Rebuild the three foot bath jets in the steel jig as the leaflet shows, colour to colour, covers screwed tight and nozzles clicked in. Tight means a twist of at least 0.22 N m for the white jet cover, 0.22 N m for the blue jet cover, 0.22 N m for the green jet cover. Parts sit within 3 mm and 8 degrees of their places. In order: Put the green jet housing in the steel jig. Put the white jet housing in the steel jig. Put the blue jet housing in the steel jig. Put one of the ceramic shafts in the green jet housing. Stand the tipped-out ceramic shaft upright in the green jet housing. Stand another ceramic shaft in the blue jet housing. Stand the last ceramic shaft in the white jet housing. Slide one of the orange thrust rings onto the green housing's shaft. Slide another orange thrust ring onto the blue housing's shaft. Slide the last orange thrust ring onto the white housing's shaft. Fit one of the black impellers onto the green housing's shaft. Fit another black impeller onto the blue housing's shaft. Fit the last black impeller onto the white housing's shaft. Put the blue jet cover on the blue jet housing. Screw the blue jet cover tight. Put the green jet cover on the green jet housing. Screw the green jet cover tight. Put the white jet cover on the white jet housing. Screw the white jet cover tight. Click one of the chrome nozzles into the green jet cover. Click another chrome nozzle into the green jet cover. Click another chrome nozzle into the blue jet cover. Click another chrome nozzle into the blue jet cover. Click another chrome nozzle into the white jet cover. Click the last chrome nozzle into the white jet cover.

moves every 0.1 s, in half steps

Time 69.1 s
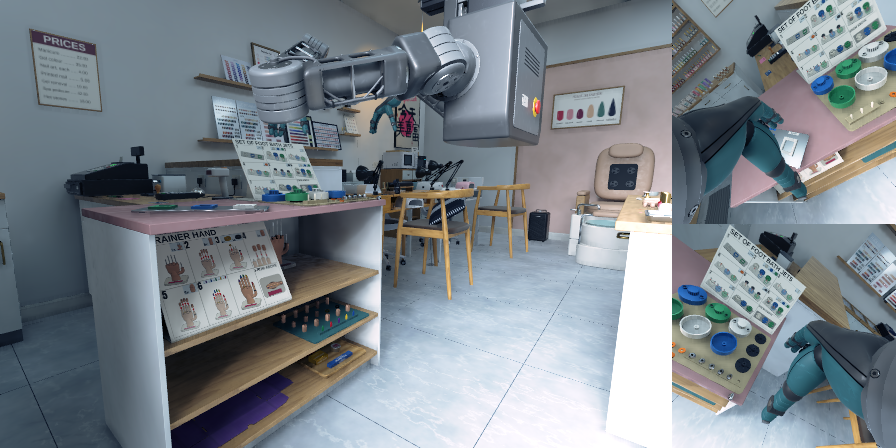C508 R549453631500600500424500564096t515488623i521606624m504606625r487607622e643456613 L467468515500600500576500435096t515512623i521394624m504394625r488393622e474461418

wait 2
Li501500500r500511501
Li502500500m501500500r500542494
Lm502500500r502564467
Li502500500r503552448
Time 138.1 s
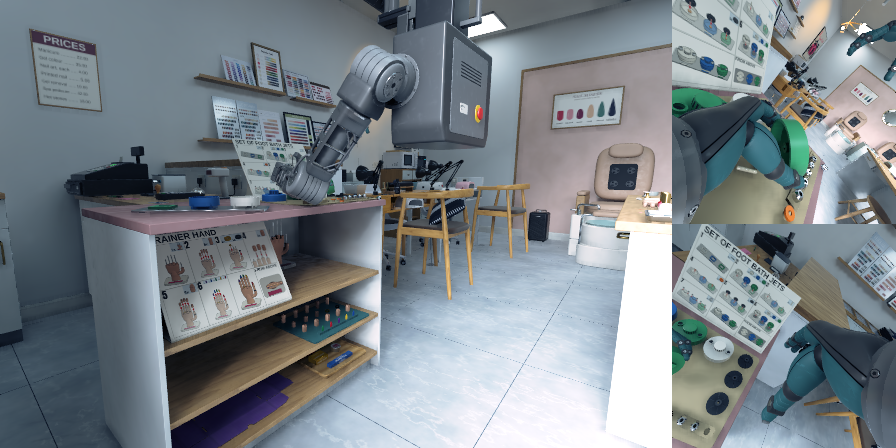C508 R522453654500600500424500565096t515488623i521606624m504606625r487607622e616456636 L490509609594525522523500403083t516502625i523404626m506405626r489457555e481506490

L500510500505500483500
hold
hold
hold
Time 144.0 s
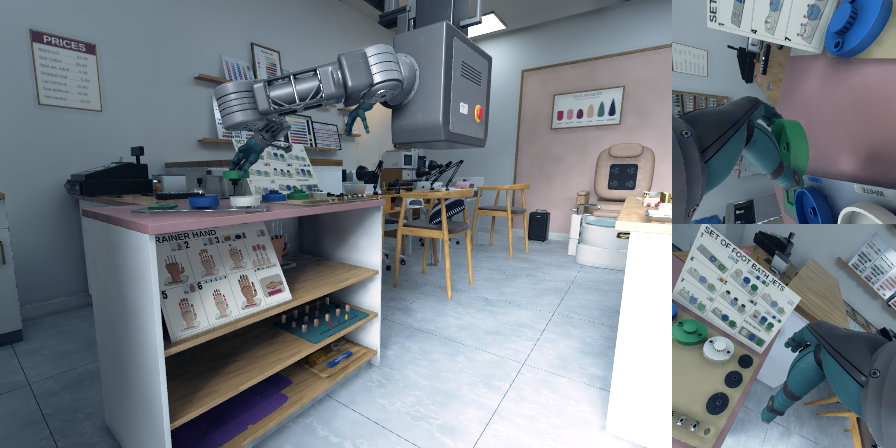C508 R522453654500600500424500564096t515488623i521606624m504606625r487607622e616456636 L411500551449579465557500418083t515503625i524405626m506405626r489457555e444461458

L412502438499490502500e502488452
L415502437500492500500
L415500437500492500500
L413500436500492500500
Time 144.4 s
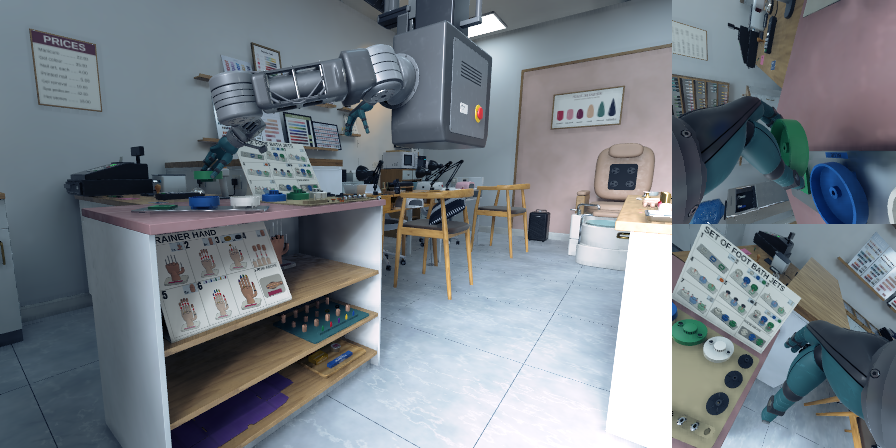C508 R522453654500600500424500564096t515488623i521606624m504606625r487607622e616456636 L392500537452579462562500422083t515503625i524405626m506405626r489457555e445458448

L415502437t503473501
L417502437
L422506441
L430510448e504492478
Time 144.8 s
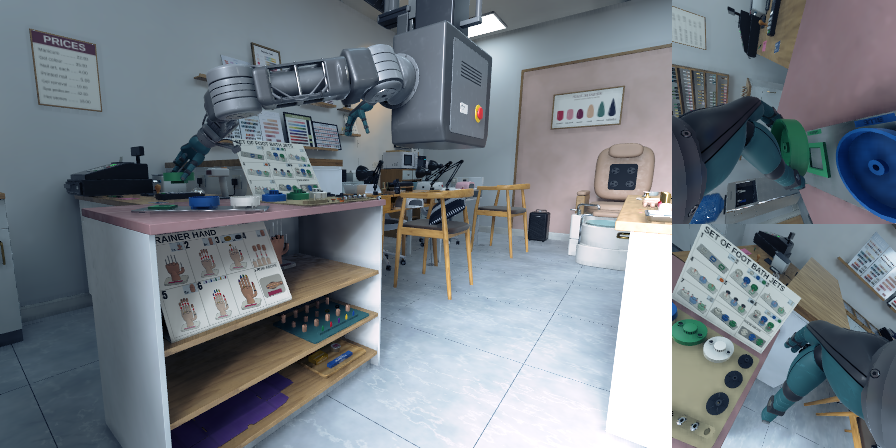C508 R522453654500600500424500564096t515488623i521606624m504606625r487607622e616456636 L374501524452579461563500422083t517503625i524405626m506405626r489457555e446457441

L442518457e502492488
L454522465t500472501
L476516482
L493504496
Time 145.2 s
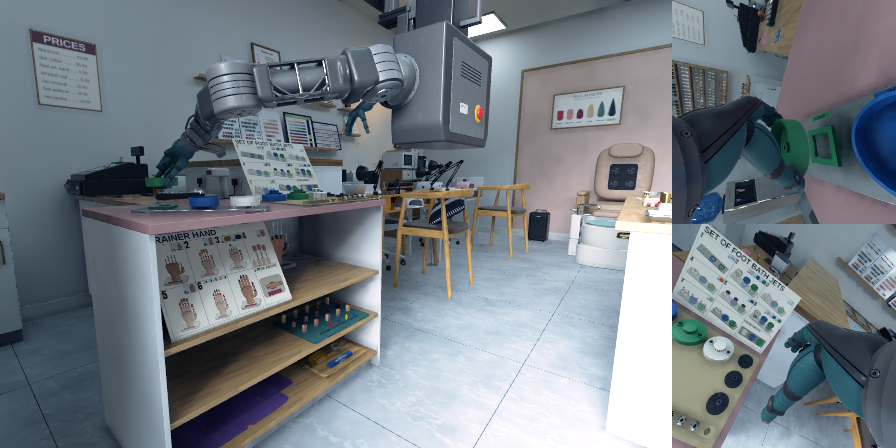C508 R522453654500600500424500565096t515488623i521606624m504606625r487607622e616456636 L366505518452579461563500422083t516503625i524405626m506405626r489457555e447456439

hold
hold
L498516499
L497532497
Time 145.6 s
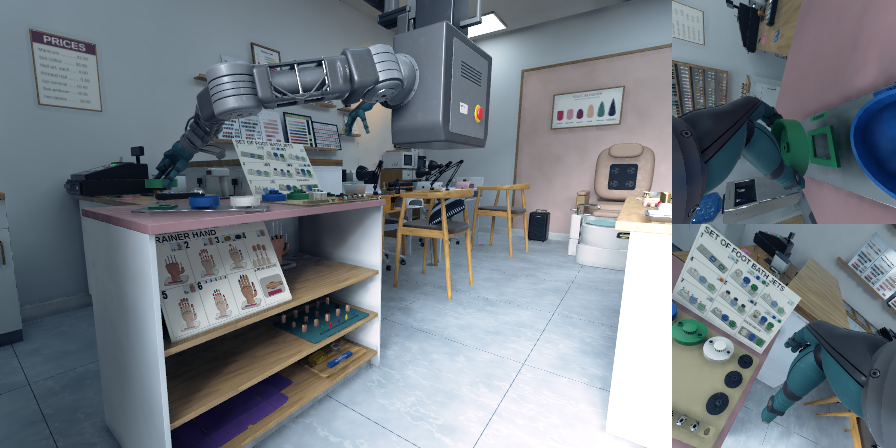C508 R522453654500600500424500565096t515488623i521606624m504606625r487607622e616456636 L366507518452579461563500422083t516503625i524405626m506405626r489457555e447457439

L499532498
L500520500
L500510500t499473501
hold
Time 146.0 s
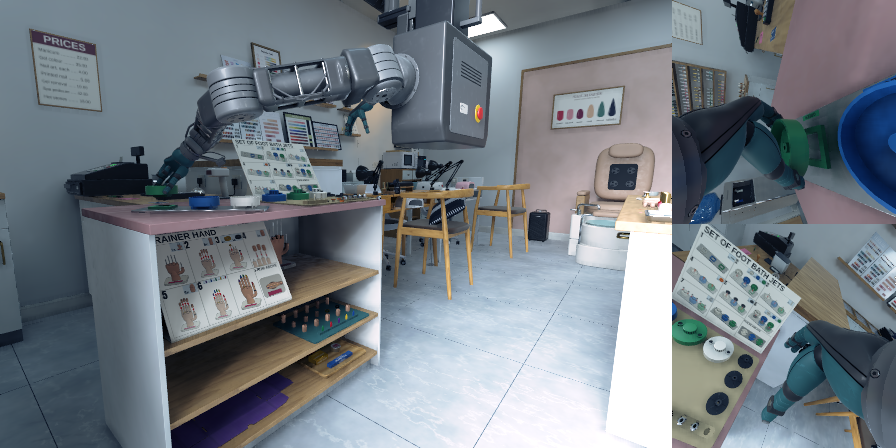C508 R522453654500600500424500565096t515488623i521606624m504606625r487607622e616456636 L366511518452579461563500422083t515503625i524405626m506405626r489457555e447459439

hold
hold
hold
L500508500
L500516500499498502500
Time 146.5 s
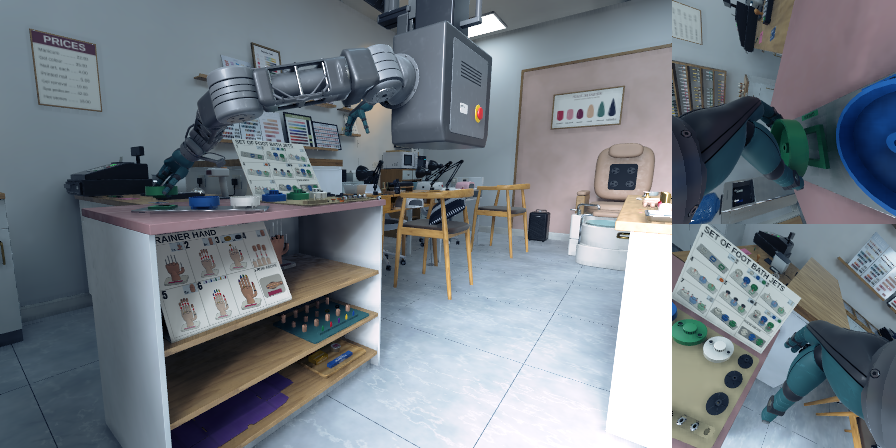C508 R522453654500600500424500565096t515488623i521606624m504606625r487607622e616456636 L366511518452579461563500422083t515503625i524405626m506405626r489457555e447459439

L500522500
L500524500499500502500
L500522500
L500516500
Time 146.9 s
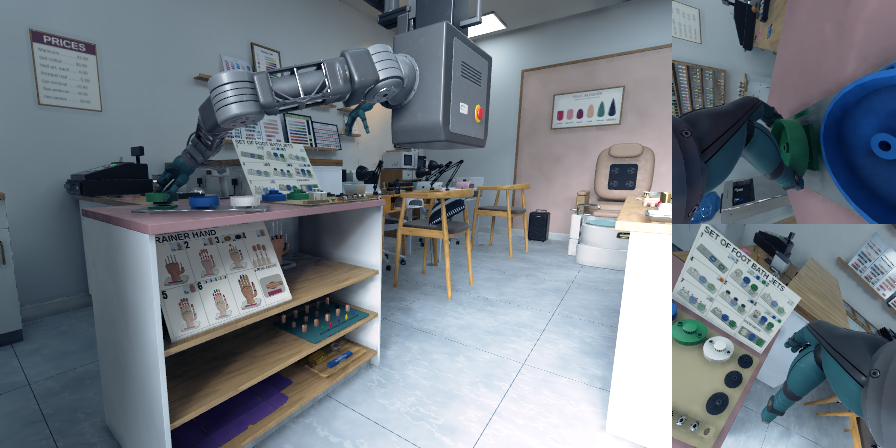C508 R522453654500600500424500565096t515488623i521606624m504606625r487607622e616456636 L366517518451578461563501423083t515503625i524405626m506405626r489457555e447461440

L500510500
L500508500
L500508500
L500508500t502473501
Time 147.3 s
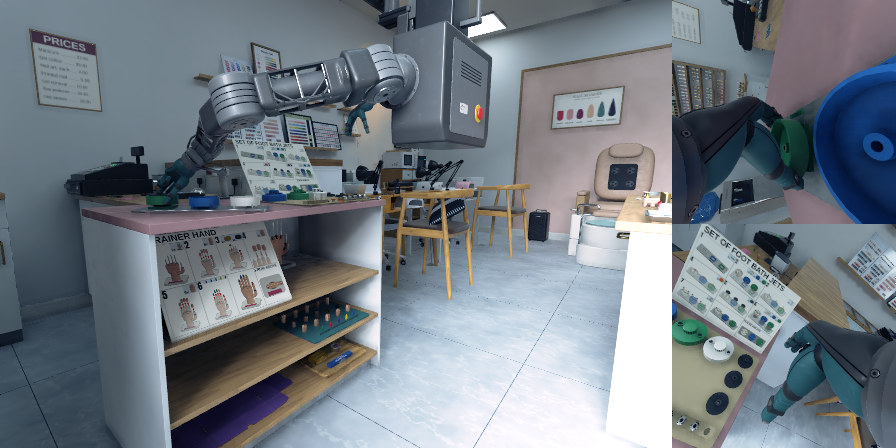C508 R522453654500600500424500565096t515488623i521606624m504606625r487607622e616456636 L366519518451578461563501423083t515503625i524405626m506405626r489457555e447461440

L500508500
L500508500
L500504500
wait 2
Lt500486501i499508501m500508500
Lt500501500i500501500m500501500
Lt500502500i500498500m500498500
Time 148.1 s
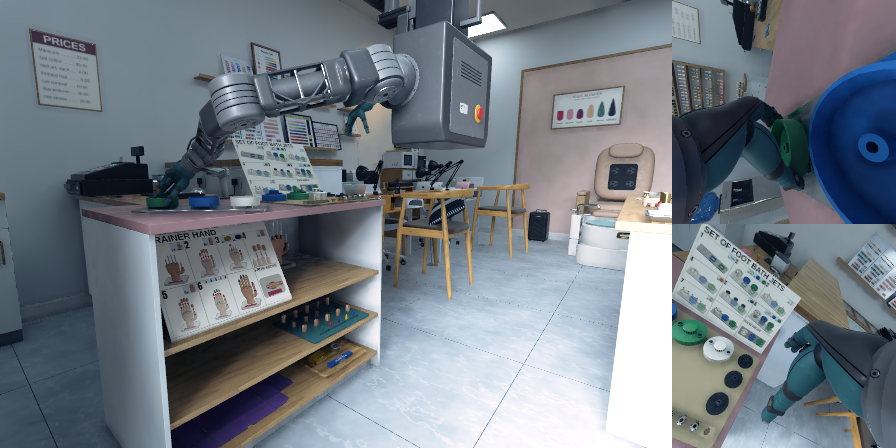C508 R522453654500600500424500565096t515488623i521606624m504606625r487607622e616456636 L366520518451578461563501423086t515505624i524404626m506404626r489457555e447462441

Lt500504500i500499501m500496500
Lt500507499i500496500m500489500r500501503
Lt500507498i500495499m500489499r501502506
Li500492497m500493499r501502508
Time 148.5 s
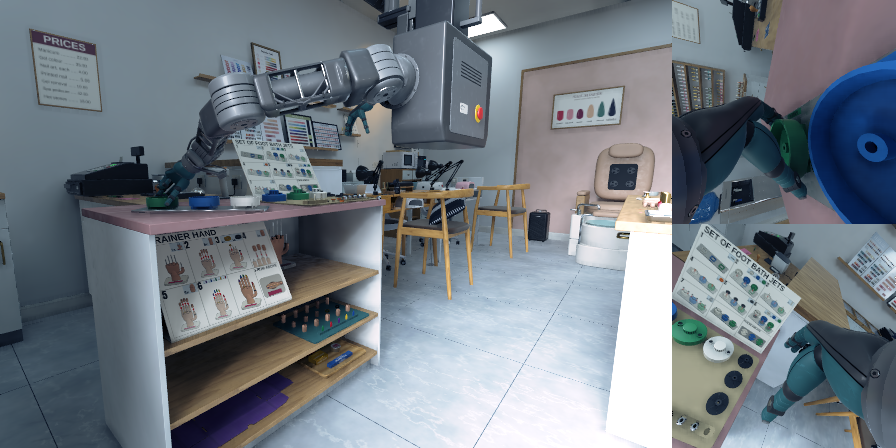C508 R522453654500600500424500565096t515488623i521606624m504606625r487607622e616456636 L366520518451578461563501423096t515513623i524399626m506393625r490459559e447462441

Lt500501499i500494498
L501498502t500499500m500501500r500500505
L505494504r500500503
L507490506
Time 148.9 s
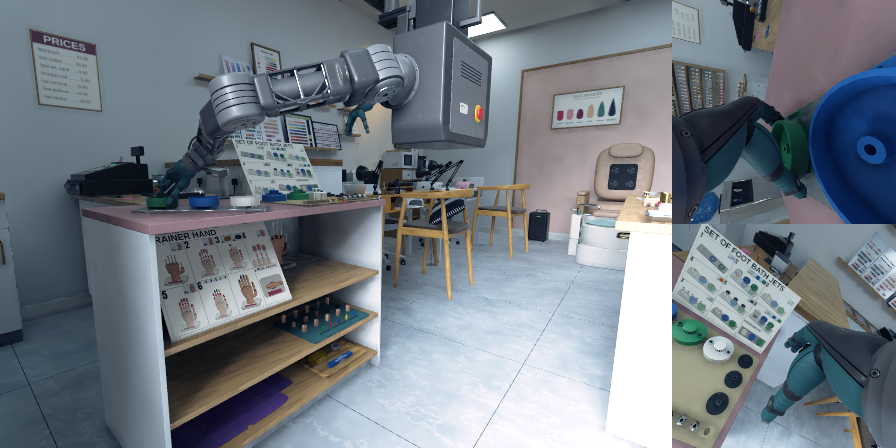C508 R522453654500600500424500565096t515488623i521606624m504606625r487607622e616456636 L366519518451578461563501423096t515512623i524394624m506393625r490459566e447462441

L505488506
L503486503
L500480500
L497474497
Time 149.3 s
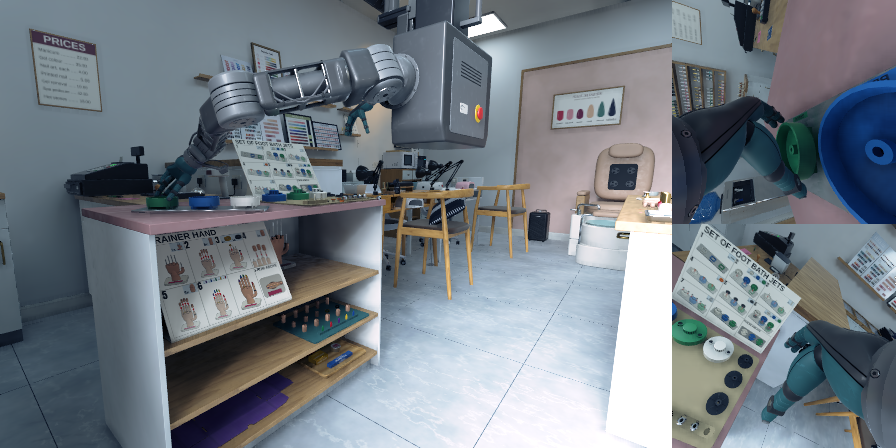C508 R522453654500600500424500565096t515488623i521606624m504606625r487607622e616456636 L367515519451578461563501423096t515512623i524394624m506394625r490460566e447461440

L495468496
L495468496
L495474496
L497482497
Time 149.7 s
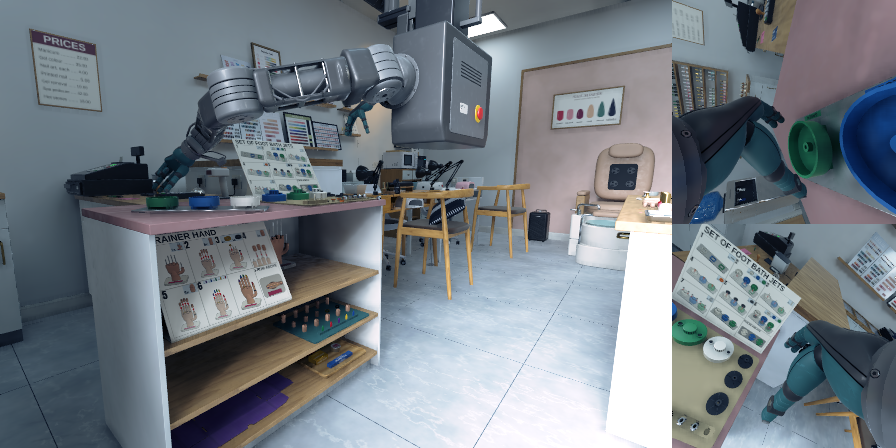C508 R522453654500600500424500565096t515488623i521606624m504606625r487607622e616456636 L366509518451578461563501423096t515512623i524394624m506394625r490460566e447459439

hold
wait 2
Lm500501500
Li498500500m499515500
Li495500500m499547485
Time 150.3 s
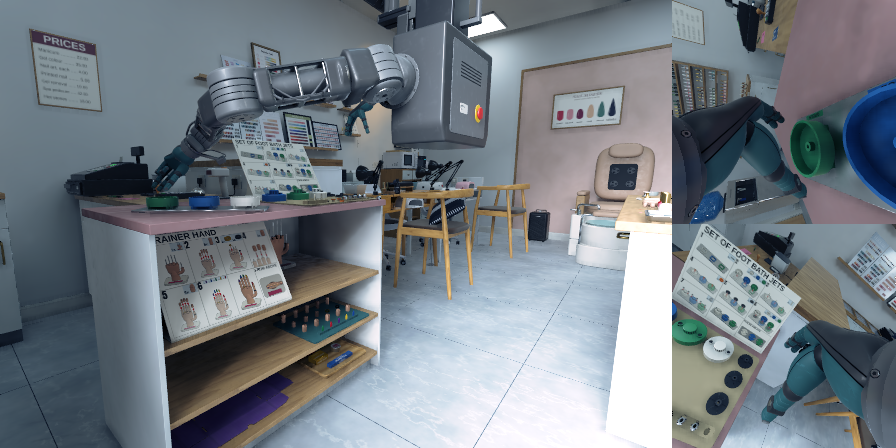C508 R522453654500600500424500565096t515488623i521606624m504606625r487607622e616456636 L366509518451578461563501423096t515512623i523394624m506397625r490460566e447459439

Li493501500m500556465
Li494501500m501543453
Li496501500m502519464
Lm501505482
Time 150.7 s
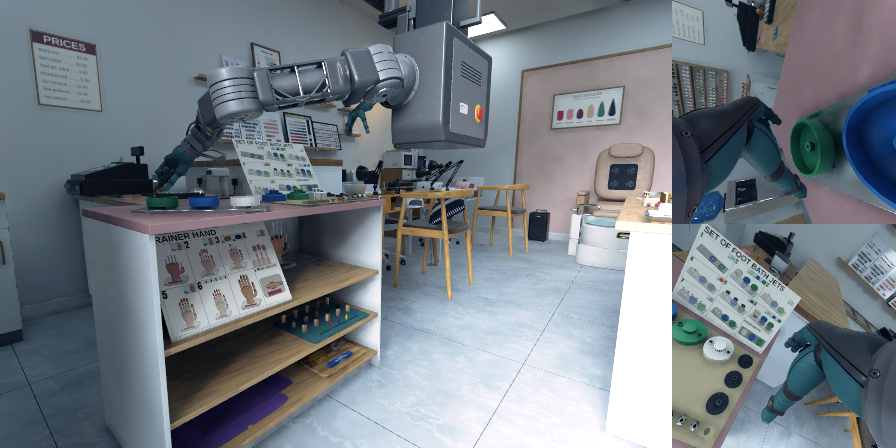C508 R522453654500600500424500565096t515488623i521606624m504606625r487607622e616456636 L366509518451578461563501423073t515512623i516394624m506455580r490460566e447459439

hold
hold
L500486500t500485501i500511501
L502472501t500482498i500511502
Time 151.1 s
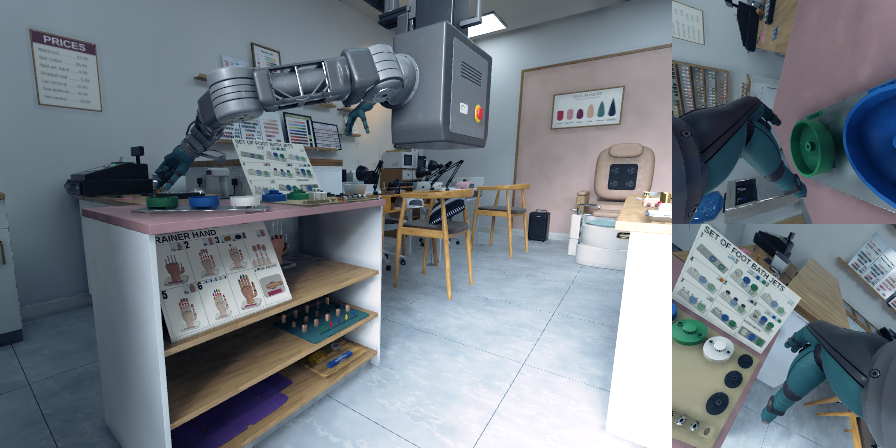C508 R522453654500600500424500565096t515488623i521606624m504606625r487607622e616456636 L366508518451578461563501423068t515509623i515397624m506456575r490460566e447458439

L514464510501502496500t500483495i500515497
L530464524502504492500t500487488i500513490e495480503
L551472540503504489500t500489485i500513484
L566482551504506487500t501488488i501511486
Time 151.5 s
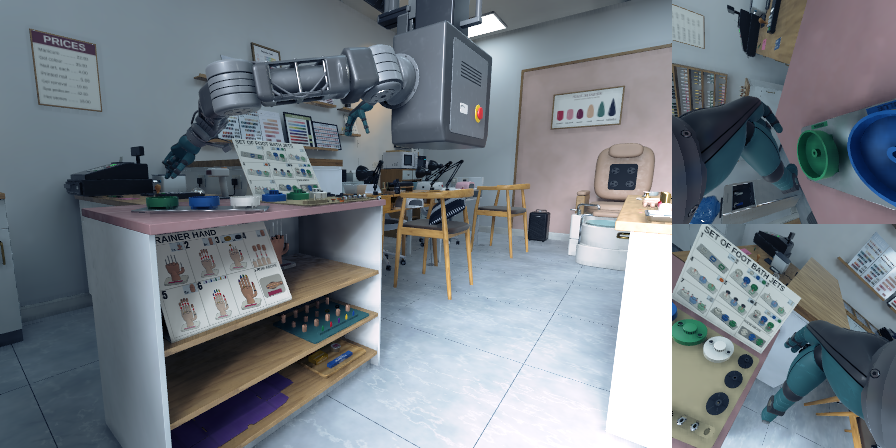C508 R522453654500600500424500565096t515488623i521606624m504606625r487607622e616456636 L372501523454581463562499421036t516488613i515418616m506456575r490460566e446455439

L576494559507510483500t501487494i501510492
L580500562508510480500i502511497
L582504562509510478500t501489499i501511499
L582506562509512478500t501493500i501511500
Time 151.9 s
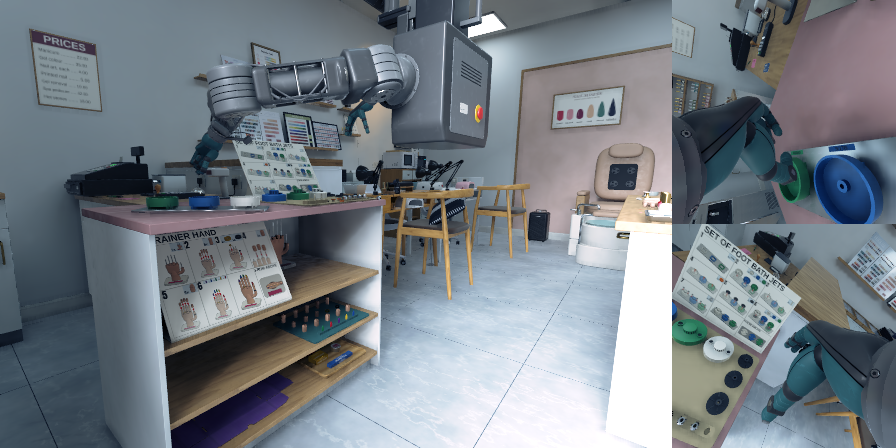C508 R522453654500600500424500565096t515488623i521606624m504606625r487607622e616456636 L390500536464588471555495417016t517474607i517431608m506456575r490460566e446456443

L580508562509514476500i501505500
L582506562510514474500t500497500i500504500e494500525
L580506562510514474500t500503499i501503499m500500499e495504532
L579504563510514474500t500501500i500502500e497510532
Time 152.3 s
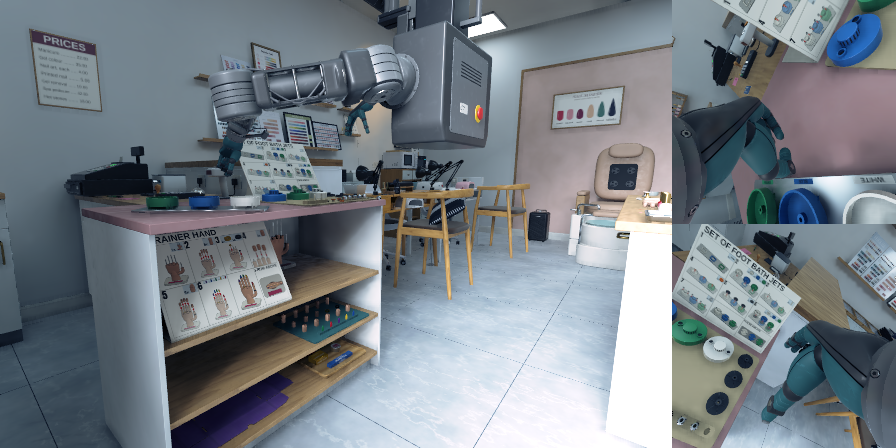C508 R522453654500600500424500565096t515488623i521606624m504606625r487607622e616456636 L408502550478596480545492411008t517469607i518437608m506457574r490460566e445458449

L580508562511516472500t500501499i500502499
L580506562511516472500t501493497i501507497m500500498r500500498
L578508561511514472500t500498499i500502499m500500501r500501500
L578508561511514472500t501494498i501504498m500500499r500500498
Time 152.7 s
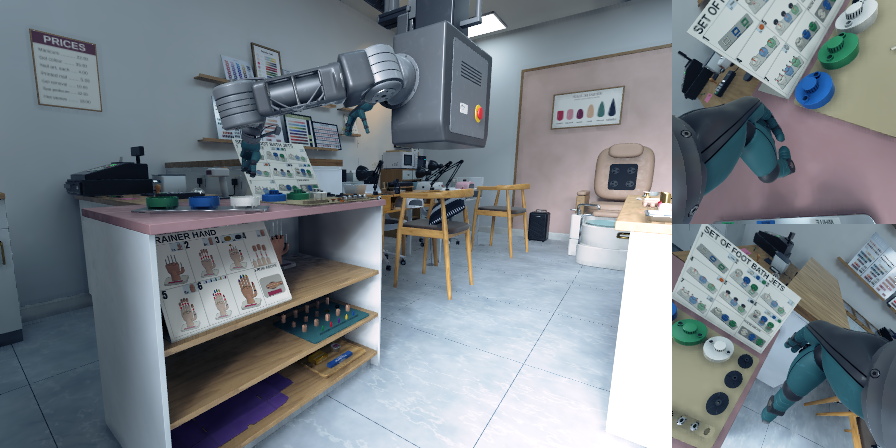C508 R522453654500600500424500565096t515488623i521606624m504606625r487607622e616456636 L427504564497599489532491406002t518467604i519442606m506457573r490460565e444461457

L580508562511514472500t499501502i499495502m500500502r500500501
L581508564511514472500i499496502e504516543
L579510563510514474500
L578508561511514476500t500502501r500500501
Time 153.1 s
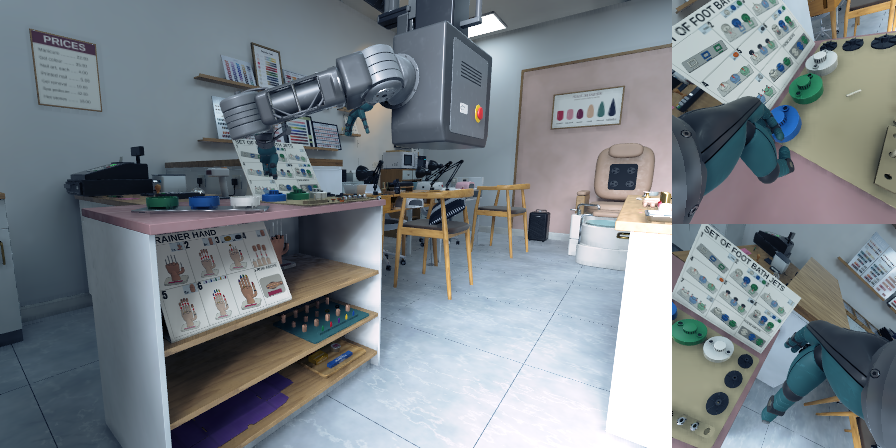C508 R522453654500600500424500565096t515488623i521606624m504606625r487607622e616456636 L445505578517598496520492402005t517467606i518438608m506457574r490460566e445466467

L580508562509514476500
L582508562509512478500
L580512562508510480500
L578516561508510481500
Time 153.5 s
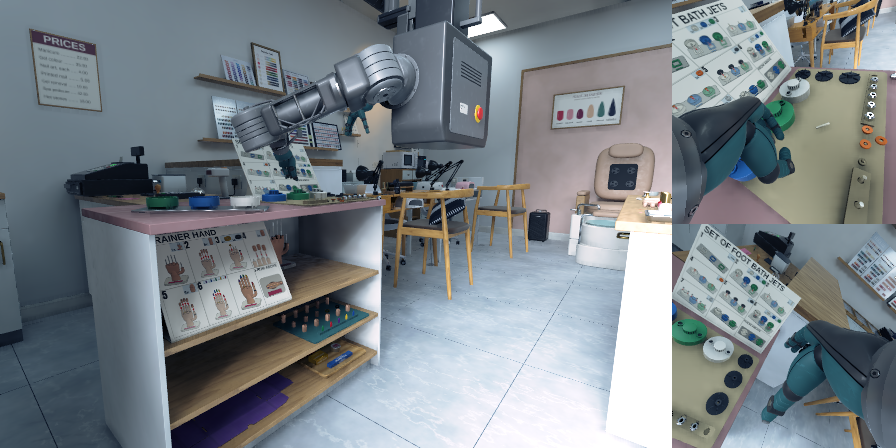C508 R522453654500600500424500565096t515488623i521606624m504606625r487607622e616456636 L463507591533594499510496401006t517468607i518438608m506457575r490460566e449472478

L571520555507508483500
L563526548506506487500e521520542
L549532538505504491500
L536538527502504494500
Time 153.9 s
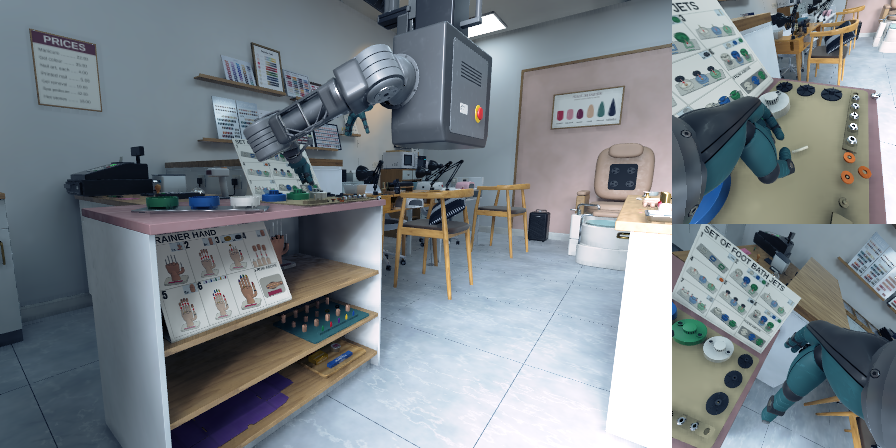C508 R522453654500600500424500565096t515488623i521606624m504606625r487607622e616456636 L477513602542591501504499400006t517468607i518438608m506457575r490460566e454477488

L523540515501502496500
L510538507
L502530501
L500520500
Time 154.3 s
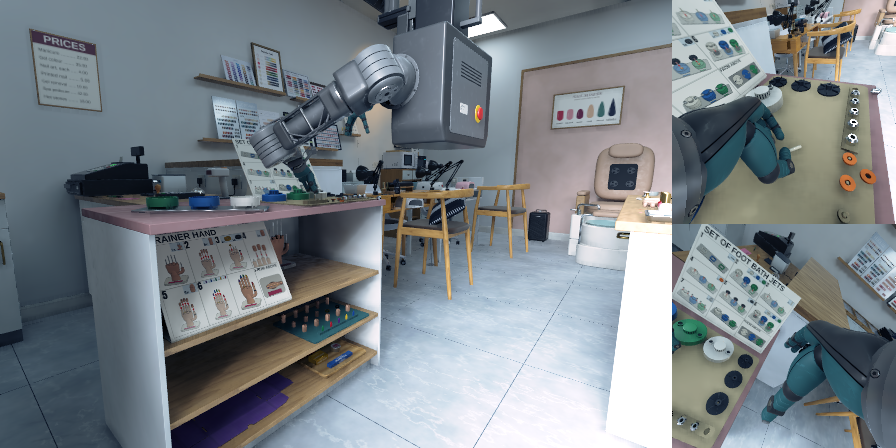C508 R522453654500600500424500565096t515488623i521606624m504606625r487607622e616456636 L481520604544590501503500400006t517468607i518438608m506457575r490460566e457480490

hold
hold
L498500499
hold
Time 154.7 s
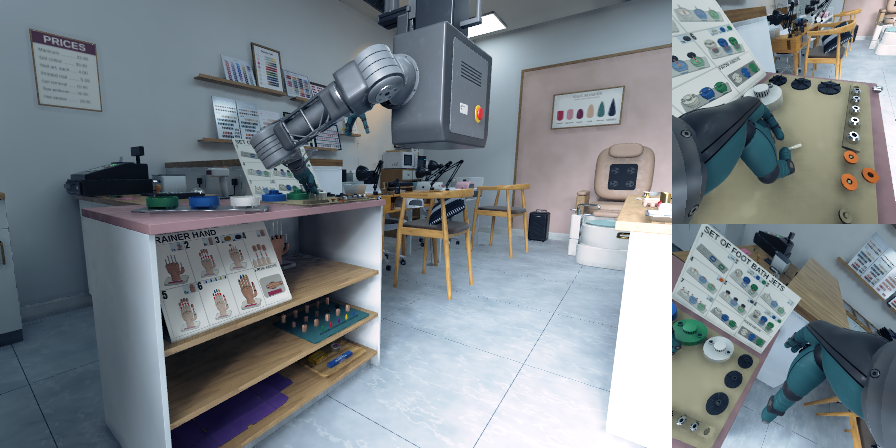C508 R522453654500600500424500565096t515488623i521606624m504606625r487607622e616456636 L481522604544590501503500400006t517468607i518438608m506457575r490460566e457481490

hold
hold
L504508501500498500500
L507514504500496500500
L507520504500496500500
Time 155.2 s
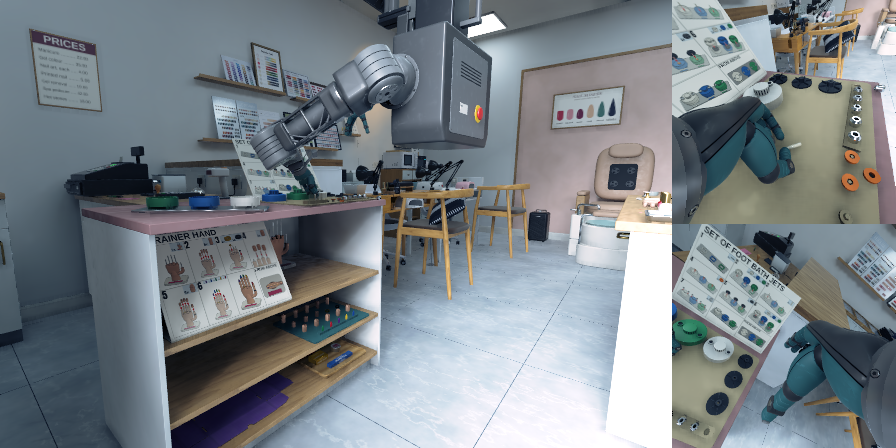C508 R522453654500600500424500565096t515488623i521606624m504606625r487607622e616456636 L481523605544590502505500400006t517468607i518438608m506457575r490460566e457482490

L505522504
L504520501
L502512501
L500506500
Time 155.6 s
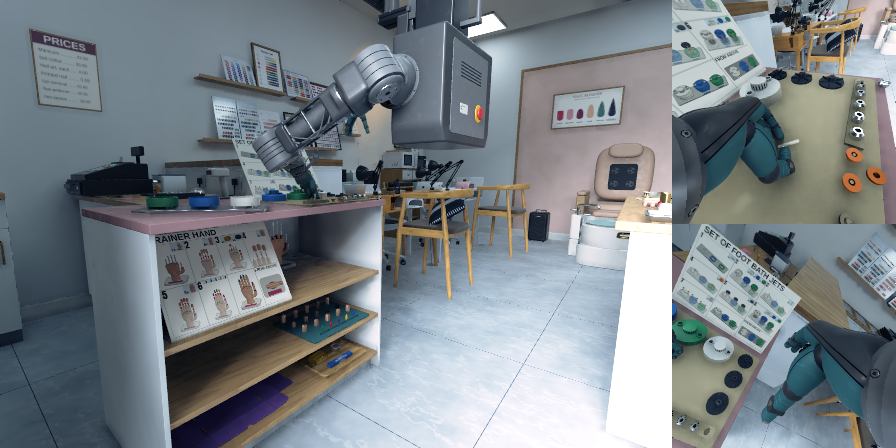C508 R522453654500600500424500565096t515488623i521606624m504606625r487607622e616456636 L482527605544590502506500400006t518468606i518438608m506457575r490460566e459483490

hold
hold
Lt499495500i500505500
hold
hold
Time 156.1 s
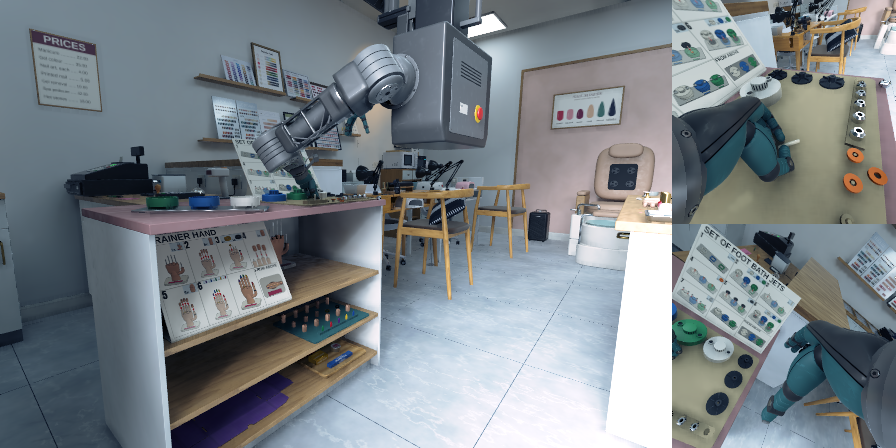C508 R522453654500600500424500565096t515488623i521606624m504606625r487607622e616456636 L482527605544590503506500400000t518465606i518442608m506457575r490460566e459483490

Li501505500
Li501505500
Lt500504500
Lt500502500i500501500
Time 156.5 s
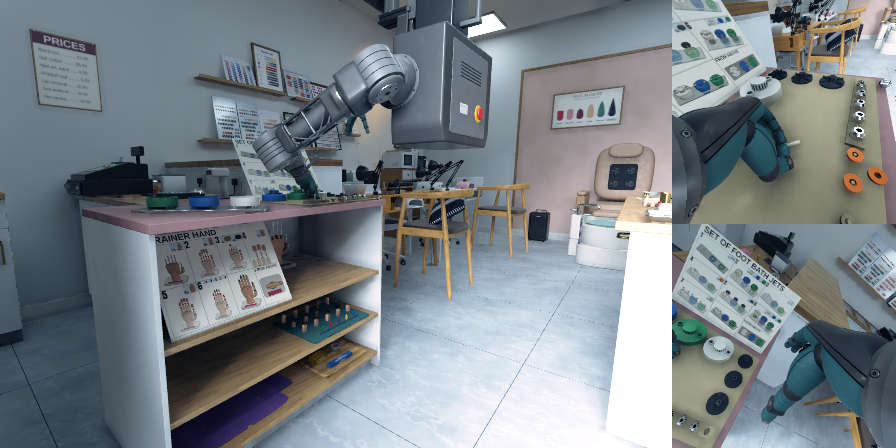C508 R522453654500600500424500565096t515488623i521606624m504606625r487607622e616456636 L482527605544590503506500400000t518464606i519447608m506457575r490460566e459483490

Lt500499500i500502499m500500498r500500498
Lt500497500m500500497r500500497
Li500502499m500500497
Lm500500497r500500497
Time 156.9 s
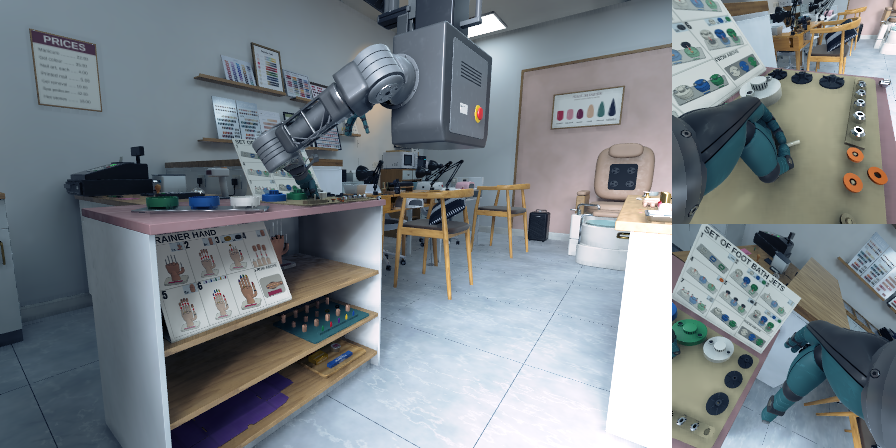C508 R522453654500600500424500565096t515488623i521606624m504606625r487607622e616456636 L482527605544590503506500400000t518464606i519447607m507457572r490460563e459483490

Lt500498499m500500497r500500497
Lm500500497
L500500500i501502499m500500497r500499498
L500492500
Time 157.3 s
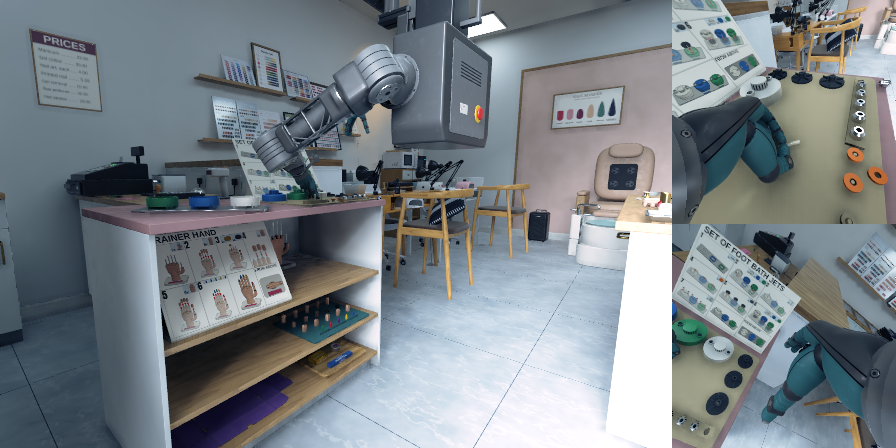C508 R522453654500600500424500565096t515488623i521606624m504606625r487607622e616456636 L482527605544590502506500400000t518464605i519447607m507456568r490459560e459483490

L502484501m500499498r500499499
L500480500i500502499m500500499
L500480500
L500480500m500500501
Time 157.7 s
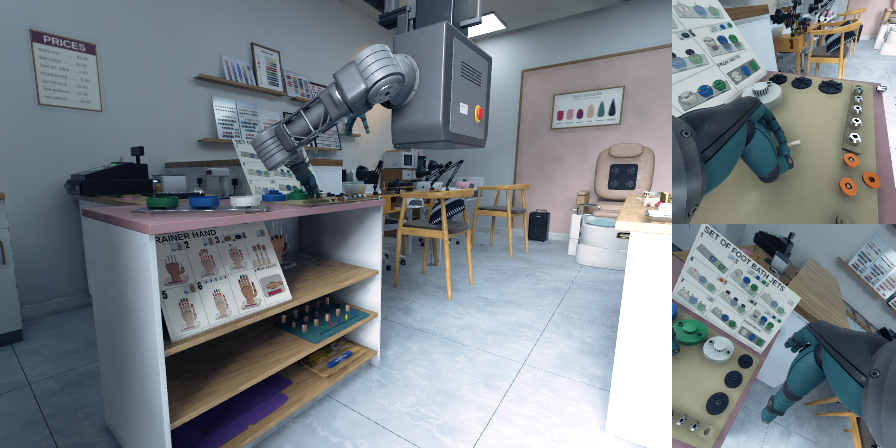C508 R522453654500600500424500565096t515488623i521606624m504606625r487607622e616456636 L482523605544590502506500400000t518463605i519447607m507456567r490458560e458482490

L500486500t500499500r500500501
L500494500
hold
hold
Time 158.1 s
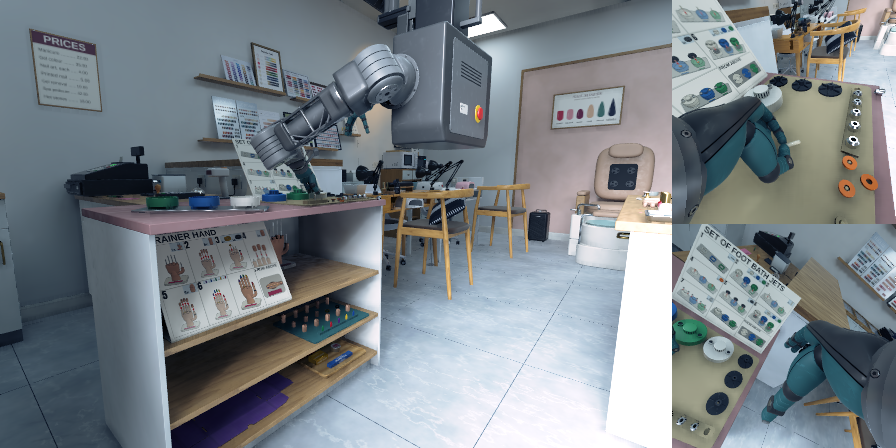C508 R522453654500600500424500565096t515488623i521606624m504606625r487607622e616456636 L482521605544590502506500400000t518464606i519447607m507456568r490458561e457481490

hold
hold
L500486500
L500470500501500502500
L499458498504504507500e485476495
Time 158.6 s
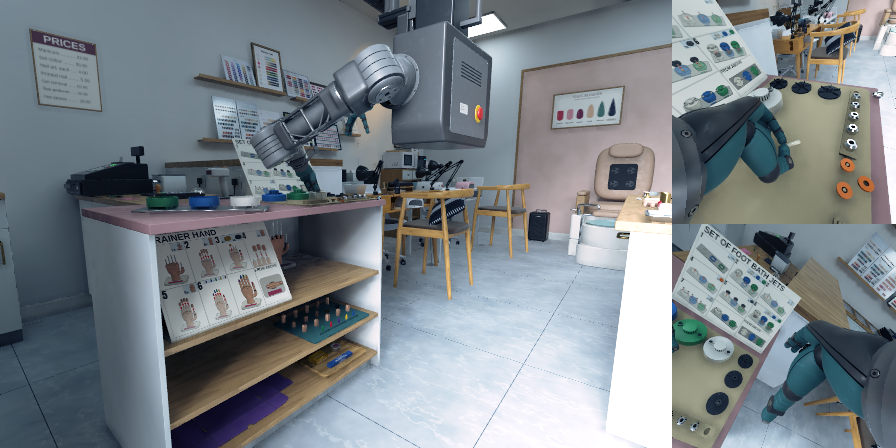C508 R522453654500600500424500565096t515488623i521606624m504606625r487607622e616456636 L482518605543590503505500400000t518464606i519447607m507456568r490458561e457480490

L500452494508508515500
L500456487512512522500
L500466479513516527500
L499476475514518529500
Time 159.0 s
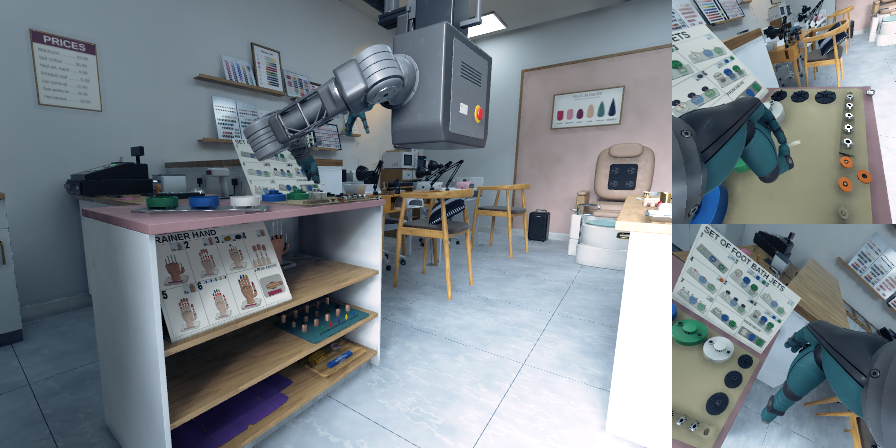C508 R522453654500600500424500564096t515488623i521606624m504606625r487607622e616456636 L481510603529595507496508400000t518464606i519447607m507456568r490458561e453475487

L500482473514518529500
L500488473514516529500
L498492472514516529500
L498494472515518527500
